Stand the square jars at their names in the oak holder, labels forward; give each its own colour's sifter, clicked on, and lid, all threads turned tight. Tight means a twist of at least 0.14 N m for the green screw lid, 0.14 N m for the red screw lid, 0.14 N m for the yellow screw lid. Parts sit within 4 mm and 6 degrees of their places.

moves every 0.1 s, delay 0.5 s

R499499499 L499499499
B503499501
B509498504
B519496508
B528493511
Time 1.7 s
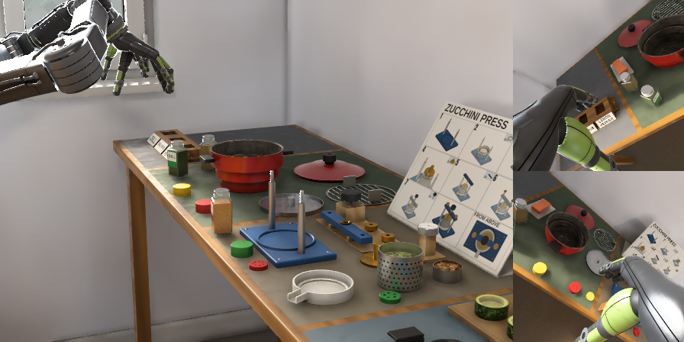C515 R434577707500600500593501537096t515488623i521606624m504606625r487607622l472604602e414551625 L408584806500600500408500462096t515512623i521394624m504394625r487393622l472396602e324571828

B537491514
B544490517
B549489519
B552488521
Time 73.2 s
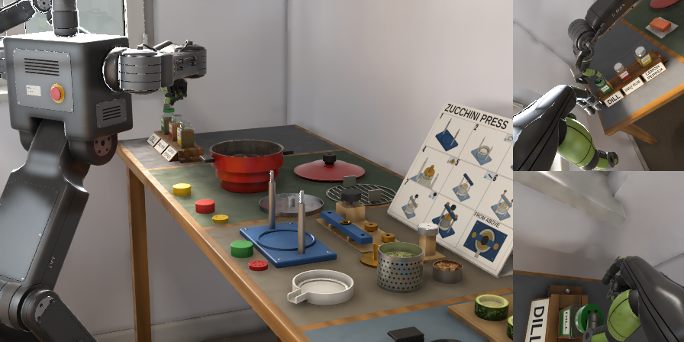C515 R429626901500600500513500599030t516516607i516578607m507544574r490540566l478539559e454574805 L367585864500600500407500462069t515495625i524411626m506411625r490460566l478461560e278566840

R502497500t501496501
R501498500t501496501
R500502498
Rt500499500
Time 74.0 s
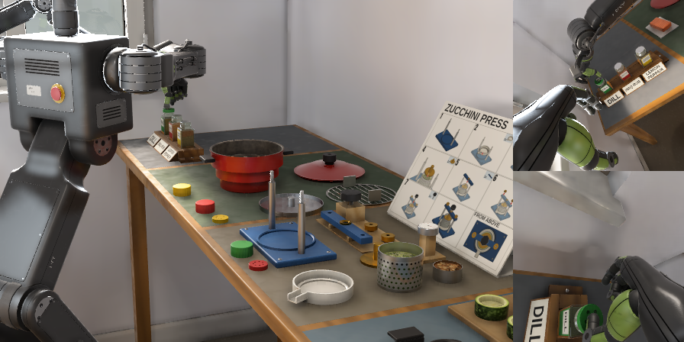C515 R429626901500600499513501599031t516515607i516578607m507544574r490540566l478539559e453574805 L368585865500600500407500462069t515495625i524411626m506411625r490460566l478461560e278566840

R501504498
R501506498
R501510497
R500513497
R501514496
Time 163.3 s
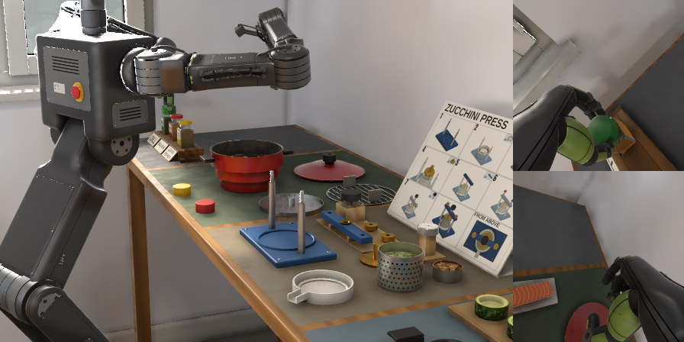C515 R517595807499600500538500592030t516516607i516578607m506543575r490540566l479539559e519565711 L428624894500600500506500400039t516481624i524427625m506426625r490460559l479460553e356551876

L499501501500535500500r500498499l500499499
L500501501500533500500
L500501501499533500500e501512502
L499501501499533500500
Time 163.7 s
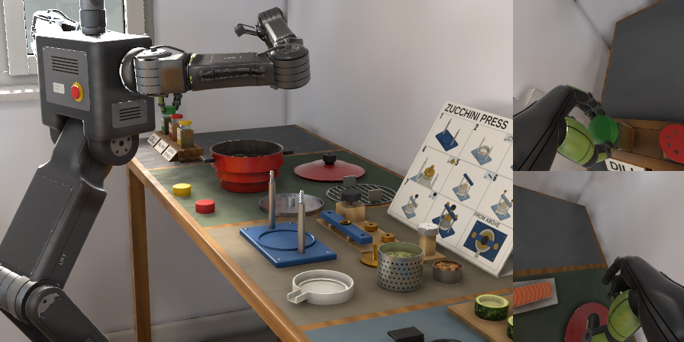C515 R517595807500600500538500592030t516516607i516578607m506543575r490540566l479539559e519565712 L427624894500600500436500423039t516481624i524427625m506426625r490459557l478459551e337556873

L499501501499535500500
L500501500499538500500
L500501499499541500500
L500501499499545500500t499483497
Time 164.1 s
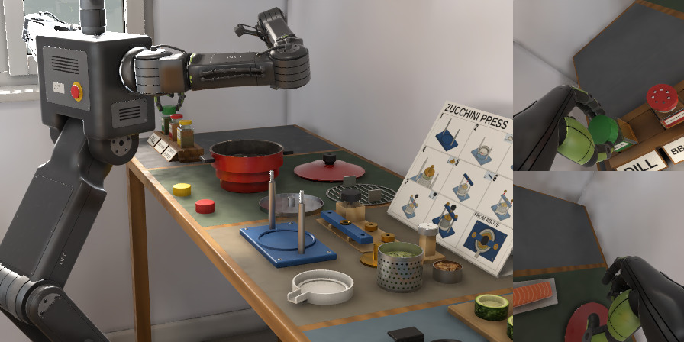C515 R517595807500600500538500592030t516516607i516578607m506543575r490540566l479539559e519565712 L427624894500600501406500467039t516481624i524427625m506426625r490457556l478458551e332558871

L500501499499550500500e544504510
L501502498499553500500
L501501499500554501500
L500501499500554501500e559503502
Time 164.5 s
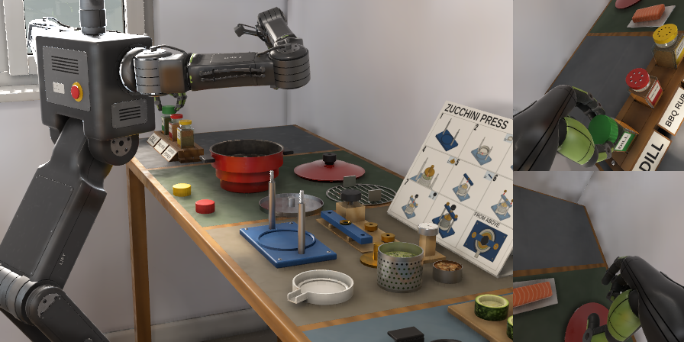C515 R517595807500600500538500592030t516516607i516578607m506543575r490540566l479539559e519565712 L427624895500600501402499518039t516481624i524427625m506426625r490457556l478458550e336563873

L500502498500553501500
L500501498500553501500
L500501499500551501500e546501493
L500501499499534501500t498483496
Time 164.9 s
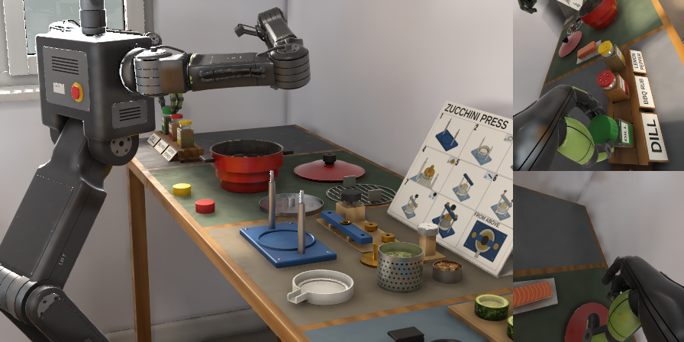C515 R517595807500600500538500592030t516516607i516578607m506543575r490540566l479539559e519565712 L427624895501600501437500578039t516481624i524427625m506426625r490457556l478458550e352565877

hold
L500501498500502501500
hold
Lt499486498i500506499m500507498
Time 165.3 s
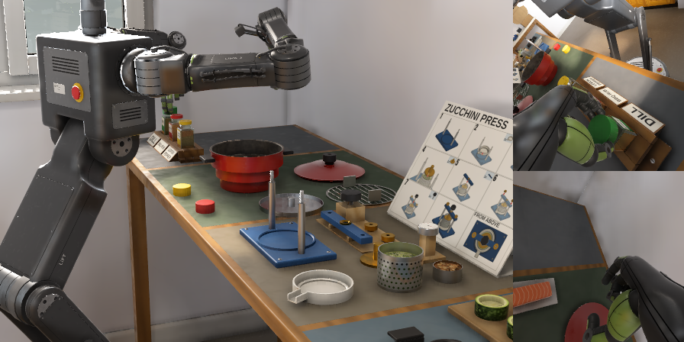C515 R517595807500600500538500592030t516516607i516578607m506543575r490540566l479539559e519565712 L427625895501600501511499599039t516480624i524427625m506426625r490457556l478458550e373566877

Lt500495499i500502499m500503499
L500501498500498500500t500501500i500499500m500499500
L500501498500496500500t500503500i499497500m500497500
L500500498500493500500t500505500i499495500m500495500
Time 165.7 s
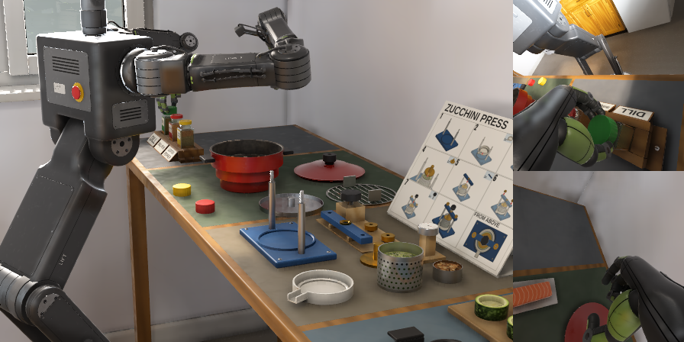C515 R517595807500600500538500592030t516516607i516578607m506543575r490540566l479539559e519565711 L427625895501600500540500591039t515480624i524427625m506426625r490457556l478458550e380566876

L500499498500476500500t500508500i500491500m500492500r500500503l500501501
L499499499499458500500t500506500i500493500m500494500r500500504l501502505e472500505
L498499499499448500500t500503500i500496500m500497500r500502504l500502504
L499498499499445499500r500503506l501501506
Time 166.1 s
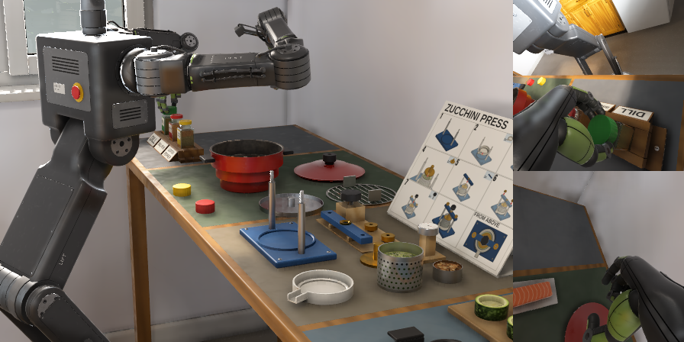C515 R517595807500600500538500592030t516516607i516578607m506543575r490540566l479539559e519565711 L427625895501600500540500592041t515481624i524426625m506425625r490457556l478458550e380566876

L499498499499445499500i500501500r500502505e447498500
L499498499499445499500r500501505l501500504
L500498499499445499500r500500502l500500502
L500498499499445499500r500500502e454495490
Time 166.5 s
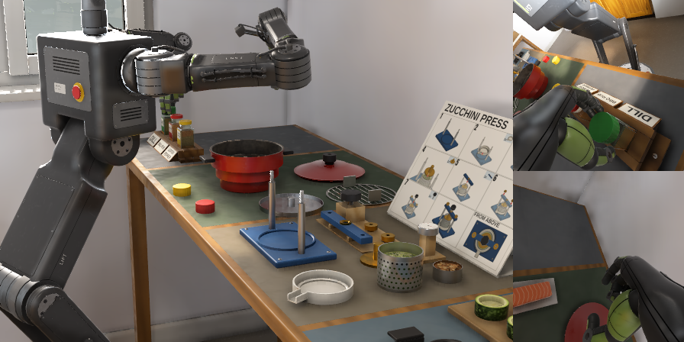C515 R517595807499600500538500592030t516516607i516578607m506543575r490540566l479539559e519565711 L428625895500600501507499600056t515488624i524418625m506418625r490457558l478459552e373566877

L500498499499451499500l500500501e465490490
L500499498500458499500
L500499499500462500500
L500499499500464500500e490489495
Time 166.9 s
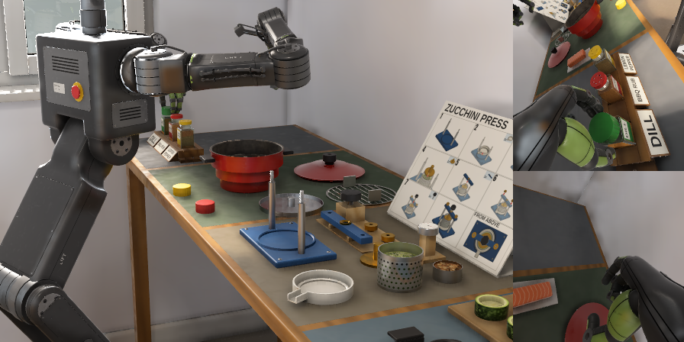C515 R516595807500600500538500592030t516516607i516578607m506543575r490540566l479539559e519565711 L427625895500600501434499575056t515489624i524418625m506417625r490460564l479461558e351565877

L500499499500466500500
L500499498500467500500e497501499
L499499499500464500500e499510501
L499499500500461499500e507513504
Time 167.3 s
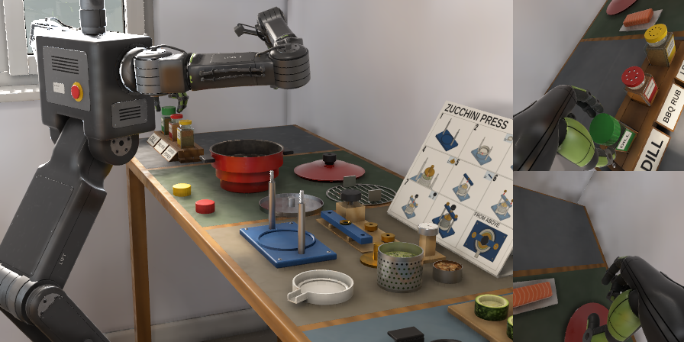C515 R516594807500600500538500592030t516516607i516578607m506543575r490540566l479539559e519565711 L427625895500600500401500513056t515489624i524418625m506417625r490460566l478461559e335562873

L500498501500458499500
L500498500500453499500
L501499499500448500500e539494511
L501498499500446500500
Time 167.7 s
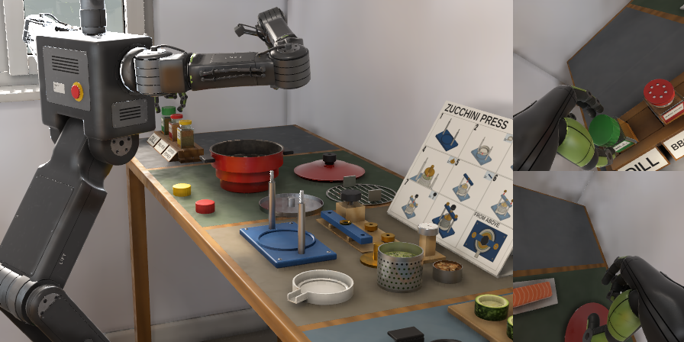C515 R517595807500600500538500592030t516516607i516578607m506543575r490540566l479539559e519565712 L427625894500600500407500463056t515489624i524418625m506417625r490460566l478461560e332560872

L500498499500445500500e552494508
L499499499500445500500
L499499499500445501500e551499502
L500499498499446501500e550495498
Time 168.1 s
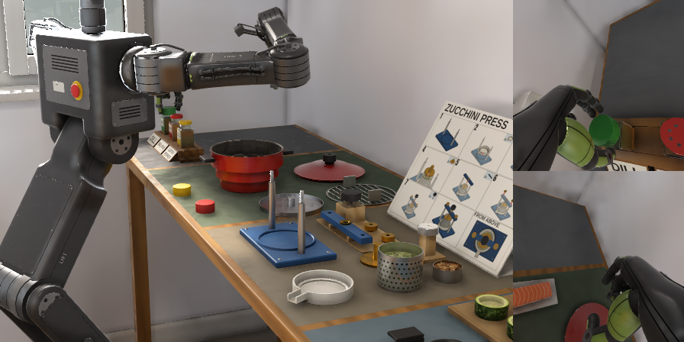C515 R517595807500600500538500592030t516516607i516578607m506543575r490540566l479539559e519564711 L427625895500600499445500416056t515489624i524418625m506417625r490460566l478461560e337563874

L500499498499446501500e547485494
L499498498499445500500e543481491
L499497499500449500500e536484490
L500498499500468500500
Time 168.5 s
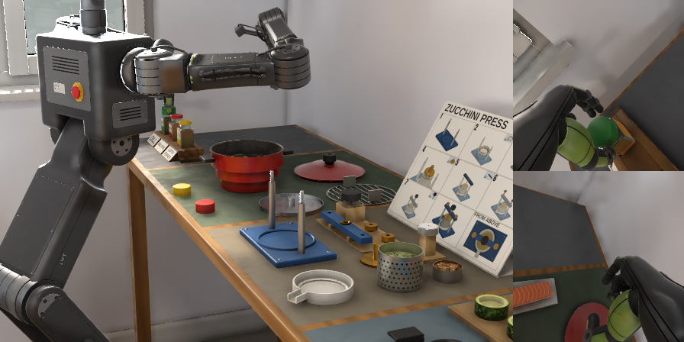C515 R517595807500600500538500592030t516516607i516578607m506543575r490540566l479539559e519565712 L427625895501600500522500402056t515489624i524418625m506417625r490460566l478461560e357561878

hold
hold
L498500500
L499500500500500500500
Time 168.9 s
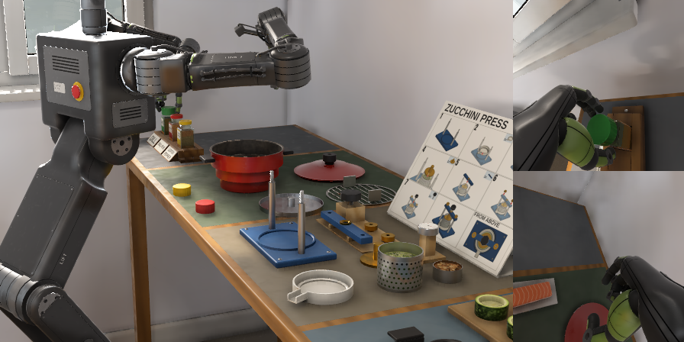C515 R517595807500600500538500592030t516516607i516578607m506543575r490540566l479539559e519564711 L427625895500600500586499448056t515489624i524418625m506417625r490460566l478461560e376556876

hold
Lt500488500i500512500m500512500
L498499500500501500500
L498499500500502500500t500493500i500507500m500508500
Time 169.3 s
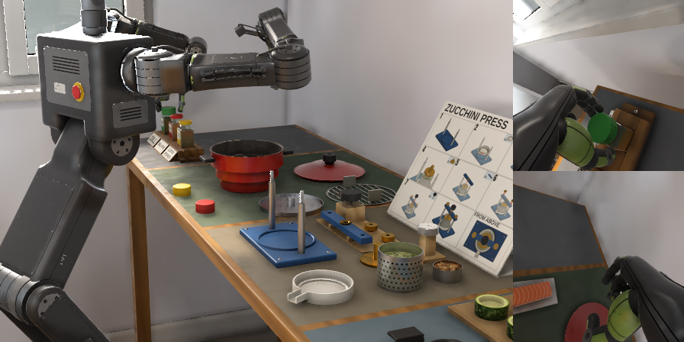C515 R517595807500600500538500592030t516516607i516578607m506543575r490540566l479539559e519565711 L428625894500600500597500475056t515489624i524418625m506417625r490460566l478461560e381554874

Lt501497499i500499500m500499499r500500499l500500499
L499499499500505500500t501486497i499503499m500503498r500500497l500500497
L499499499500512500500t502477494i499508498m500508496l501500497
L499498500501525500500t501479495i499510498m500510497r500500497e489492501
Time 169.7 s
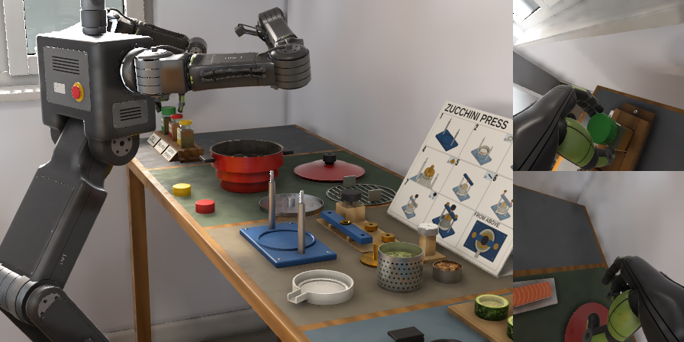C515 R517595807500600500538500592030t516516607i516578607m506543575r490540566l479539559e519565711 L428625895500600500597500475053t515487624i524420625m506419625r490460566l478461560e382555874

L498498500501541500500t501477494i499515497m500514496r500500497l501499498
L498498500501551500500l501499498e470490503
L498499500500554500500i499514497r500500497l500500498
L498499500500555500500t501476494r500500497l500500498e457496502
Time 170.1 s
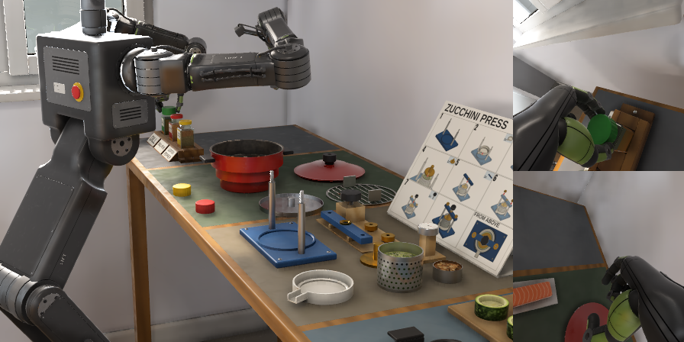C515 R517595807500600500538500592030t516516607i516578607m506543575r490540566l479539559e519565711 L427625895500600500596500471041t515480624i524425626m506424625r490460565l478461559e381554874

L498499501501555500500e449508502
L499499501501555500500r500499497l500499498
L499500501501555500500
L499499501501553500500
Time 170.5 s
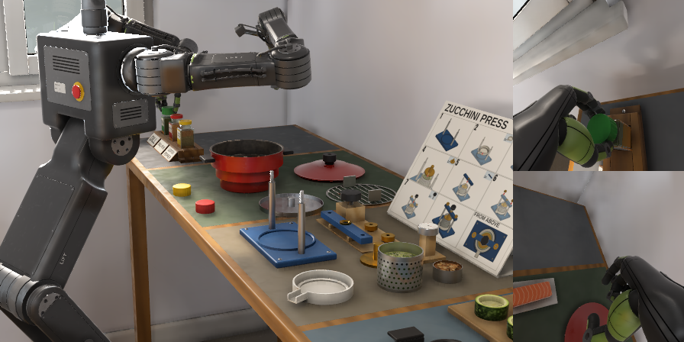C515 R517595807499600500538500592030t516516607i516578607m506543575r490540566l479539559e519565711 L427625895500600500567500425038t516479624i524427625m506425625r490460562l479460555e372551875

L499499501501548500500i498512498m500512497r500499498l500499498e463509492
L499499501500544500500
L499500501500539500500
L499500501500534499500i499512497r499498499
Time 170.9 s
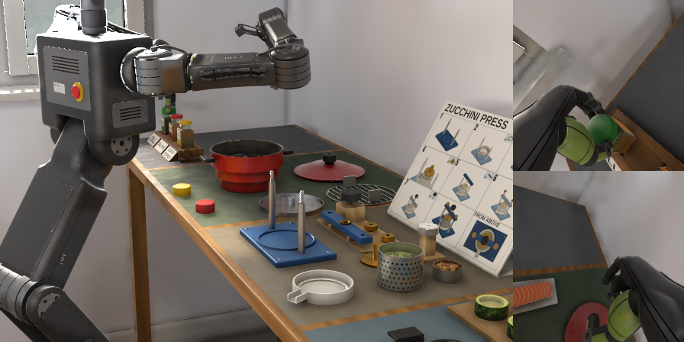C515 R517595807500600500538500592030t516516607i516578607m506543575r490540566l479539559e519565711 L427626894500600499491499400038t516480624i524427625m506426625r490460559l479460553e351553876

L499500501500532499500
L500500501500533500500e500509501
L500500501499533500500
L500500501499533500500
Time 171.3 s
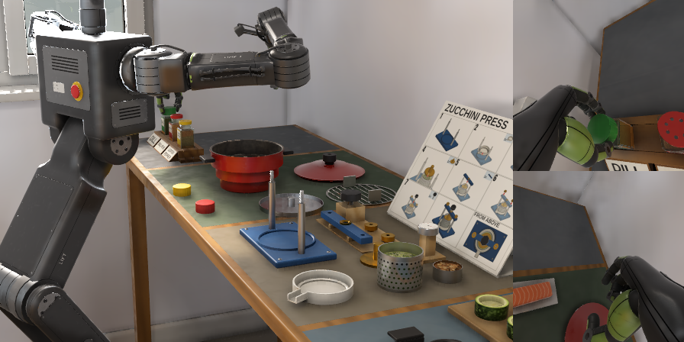C515 R517595807500600500538500592030t516516607i516578607m506543575r490540566l479539559e519564711 L427625894499600500427499432038t516480624i524427625m507426625r490458556l478458551e335557873

L500500500499535500500
L500500499499540499500
L500500499499545499500
L500500499500549500500
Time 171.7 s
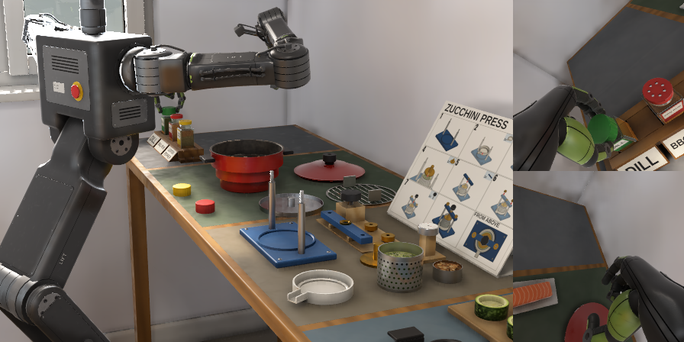C515 R517595807500600500538500592030t516516607i516578607m506543575r490540566l479539559e519565712 L427626894499600501403500475038t516480624i524427625m507426625r490457555l478458551e332560872

L501500499500553500500e552503510
L501500499499555501500
L500499499500556501500
L500500498500556501500e560503499
